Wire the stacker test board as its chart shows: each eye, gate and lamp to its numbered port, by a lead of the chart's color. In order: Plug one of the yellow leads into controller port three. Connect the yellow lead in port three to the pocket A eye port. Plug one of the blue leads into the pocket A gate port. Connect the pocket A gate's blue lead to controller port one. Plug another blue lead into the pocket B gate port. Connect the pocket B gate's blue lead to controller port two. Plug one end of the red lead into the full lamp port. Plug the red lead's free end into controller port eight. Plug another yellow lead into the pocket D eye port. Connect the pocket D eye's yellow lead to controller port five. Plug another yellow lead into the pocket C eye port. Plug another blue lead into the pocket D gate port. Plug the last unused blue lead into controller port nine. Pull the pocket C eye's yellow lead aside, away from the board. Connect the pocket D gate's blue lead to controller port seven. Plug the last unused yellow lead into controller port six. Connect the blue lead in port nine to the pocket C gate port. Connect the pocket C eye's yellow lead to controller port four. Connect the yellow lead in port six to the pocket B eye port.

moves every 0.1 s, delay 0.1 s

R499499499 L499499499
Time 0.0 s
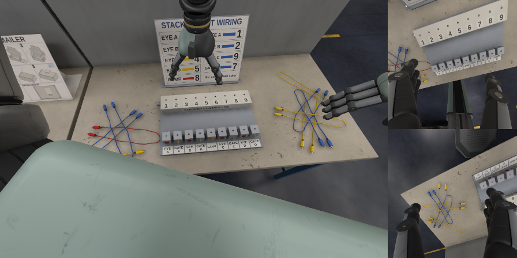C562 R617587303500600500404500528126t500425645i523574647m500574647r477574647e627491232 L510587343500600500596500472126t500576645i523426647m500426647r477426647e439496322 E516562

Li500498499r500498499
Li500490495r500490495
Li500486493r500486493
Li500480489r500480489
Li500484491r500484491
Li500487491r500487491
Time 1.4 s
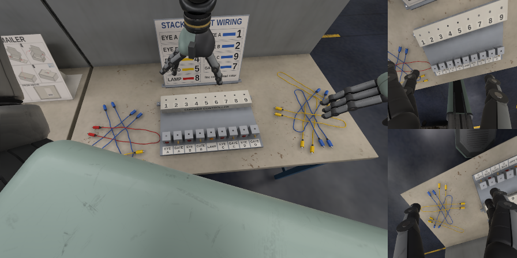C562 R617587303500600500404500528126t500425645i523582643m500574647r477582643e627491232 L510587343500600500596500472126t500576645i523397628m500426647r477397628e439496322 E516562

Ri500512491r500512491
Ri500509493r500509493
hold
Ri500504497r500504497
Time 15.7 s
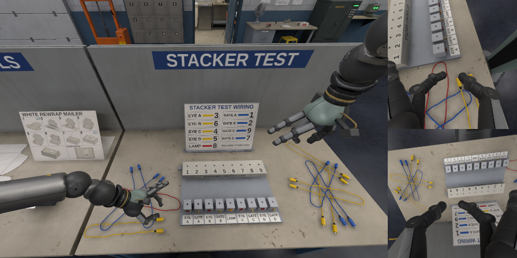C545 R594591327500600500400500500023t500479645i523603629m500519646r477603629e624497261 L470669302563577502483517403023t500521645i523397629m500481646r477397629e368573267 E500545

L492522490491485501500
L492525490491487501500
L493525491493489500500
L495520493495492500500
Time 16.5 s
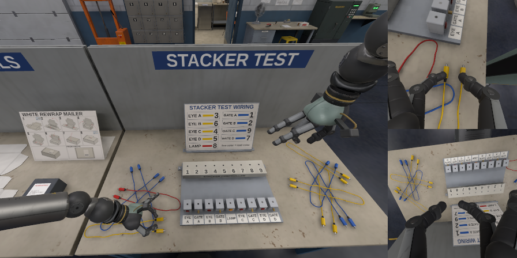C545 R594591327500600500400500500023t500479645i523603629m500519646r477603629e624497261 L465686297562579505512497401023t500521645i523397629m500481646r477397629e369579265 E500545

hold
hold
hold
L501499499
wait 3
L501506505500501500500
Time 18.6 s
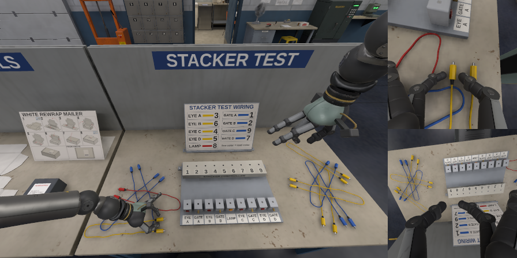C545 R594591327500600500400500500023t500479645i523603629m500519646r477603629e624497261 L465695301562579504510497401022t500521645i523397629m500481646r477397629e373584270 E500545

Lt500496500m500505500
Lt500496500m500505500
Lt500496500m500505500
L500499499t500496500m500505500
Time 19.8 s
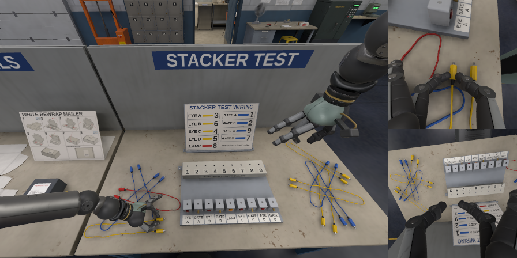C545 R594591327500600500400500500023t500479645i523603629m500519646r477603629e624497261 L465694301561579504510498401007t500514644i523407637m500490646r477401632e373584270 E500545

L501499499
L502493500500501500500i500505503r500506505
L503486501502502500500e498492502
L505481505506505500500t500484493r500507505
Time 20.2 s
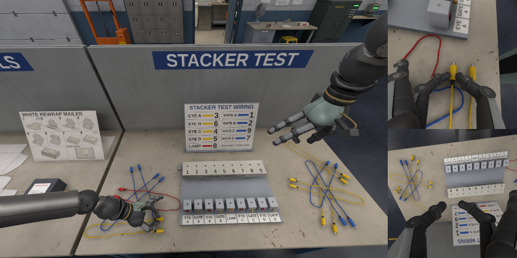C545 R594591327500600500400500500023t500479645i523603629m500519646r477603629e624497261 L465692301561579504509498400007t500514644i523413641m500490646r477405636e373584270 E500545

L507480507509508500500i500503501
L509482509512510501500
L511485511513511501500i500503502r500503502
L512488512514511501500i500505502r500503502
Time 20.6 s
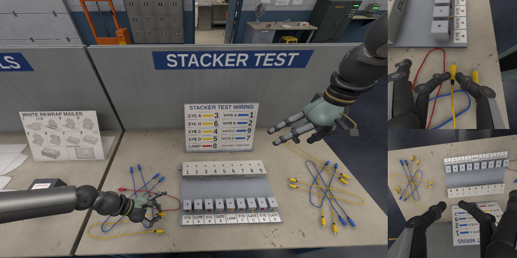C545 R594591327500600500400500500023t500479645i523603629m500519646r477603629e624497261 L469685304561579508497513401007t500514644i523417643m500490646r477411640e372580270 E500545

L513491512514511501500
L513492513515512502500i500502501
L513492513515511502500i500502501
L513492513514511502500
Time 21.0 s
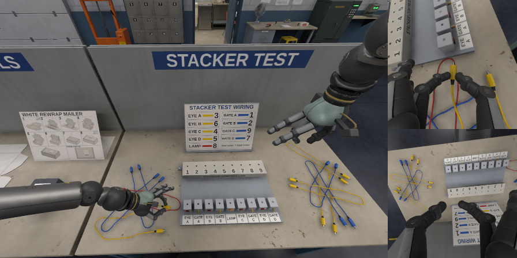C545 R594591327500600500400500500023t500479645i523603629m500519646r477603629e624497261 L474681310561578515479534408007t500514644i523420644m500490646r477413641e373581273 E500545

L513492513514511503500e507500513
L513492513514511504500
L513492512514511503500
L513492513515511503500
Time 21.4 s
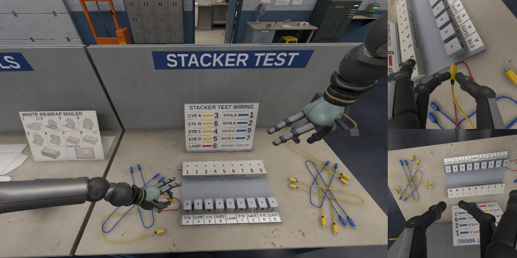C545 R594591327500600500400500500023t500479645i523603629m500519646r477603629e624497261 L480678317561577521463551422007t500514644i523422645m500490646r477413641e376581277 E500545

L513492513515511504500
L513492513514511505500
L513492513514511505500
L513493513514511504500
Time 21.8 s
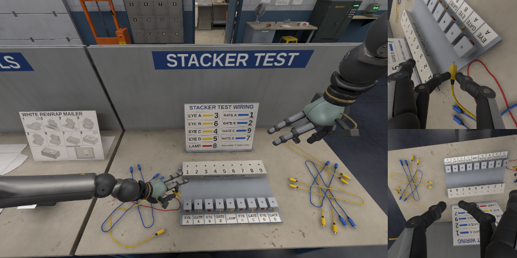C545 R594591327500600500400500500023t500479645i523603629m500519646r477603629e624497261 L486674323560575527446564445007t500514644i523422645m500490646r477413641e379582283 E500545

L513493513514510505500e510499514
L513492513514510505500
L513492513514511505500
L512493513514511506500
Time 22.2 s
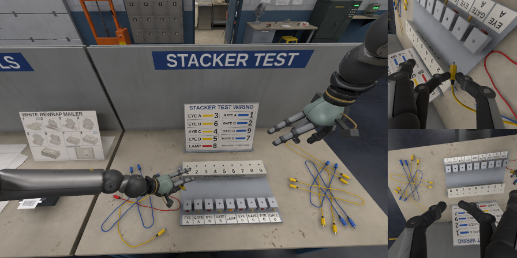C545 R594591327500600500400500500023t500479645i523603629m500519646r477603629e624497261 L492671330560573533434568468007t500514644i523422645m500490646r477413641e383582288 E500545

L513492513515510506500
L513493513515510507500
L513494512513510507500
L513494513513510507500
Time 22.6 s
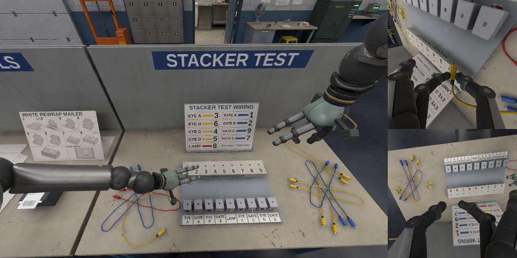C545 R594591327500600500400500500023t500479645i523603629m500519646r477603629e624497261 L497669335558571539425566491007t500514644i523422645m500490646r477413641e387582291 E500545

L513495514514510507500
L513496514514510507500e515499514
L513497514514510507500e516498515
L514498514513510508500
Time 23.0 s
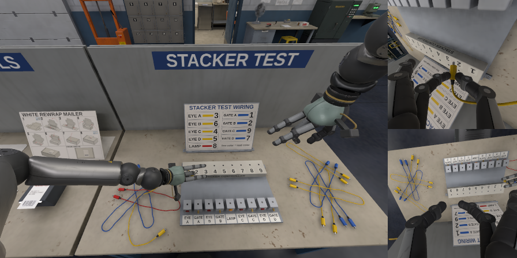C545 R594591327500600500400500500023t500479645i523603629m500519646r477603629e624497261 L503667342557569545419557516007t500514644i523422645m500490646r477413641e392582297 E500545

L513499513513509508500
L513498514514509508500
L513499513513509509500
L513499514513509509500
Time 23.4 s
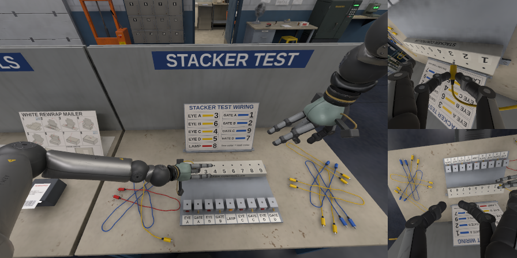C545 R594591327500600500400500500023t500479645i523603629m500519646r477603629e624497261 L510666349555566551417539540007t500514644i523422645m500490646r477413641e401582304 E500545

L514500513513509509500
L513500513513509509500
L513500514513509510500
L513502514513508510500e523497513
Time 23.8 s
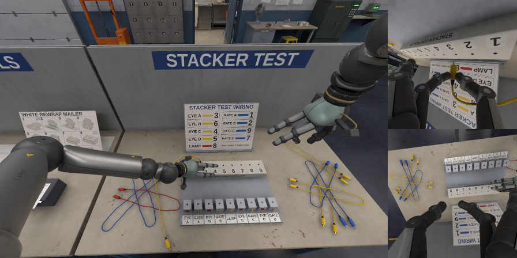C545 R594591327500600500400500500023t500479645i523603629m500519646r477603629e624497261 L515667355554563555419520556007t500514644i523422645m500490646r477413641e407582307 E500545

L513504514512507508500
L512507513509506507500
L510508510505504505500
L505505505503502502500
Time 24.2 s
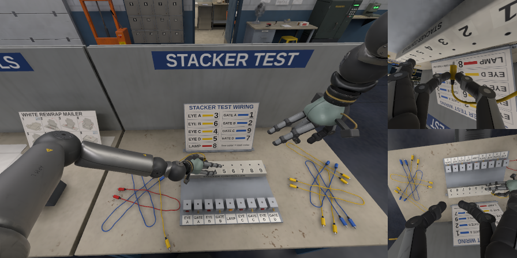C545 R594591327500600500400500500023t500479645i523603629m500519646r477603629e624497261 L522669361552561560424501565007t500514644i523422645m500490646r477413641e418583312 E500545

hold
hold
hold
hold
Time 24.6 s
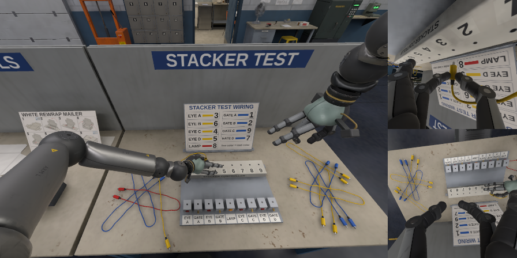C545 R594591327500600500400500500023t500479645i523603629m500519646r477603629e624497261 L522670362552560560425500566007t500514644i523422645m500490646r477413641e419583312 E500545

hold
hold
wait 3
L498506497499500500500m500522489
L498513496498500501500
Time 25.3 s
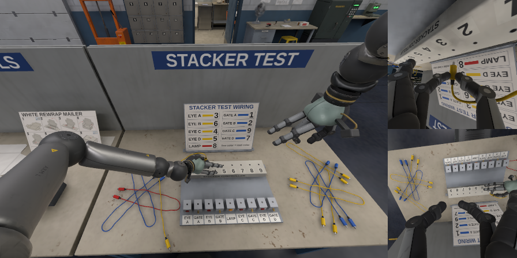C545 R594591327500600500400500500023t500479645i523603629m500519646r477603629e624497261 L522670362552560560425500566007t500514644i523422645m500490646r477413641e418583312 E500545

L499513497
L500510498499500500500
L499507499
L499505499
